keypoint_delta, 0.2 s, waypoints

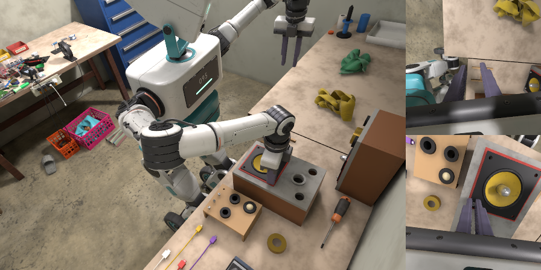R 133 714 468, 0 100 0, 44 0 90, 8. L 267 556 887, 0 100 0, 89 0 -45, 31. Base. Camera 853, -9 72 69, 99 12 0

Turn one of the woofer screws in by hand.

R501499500496500514504500487 L500500500501500500501500500 B500500500
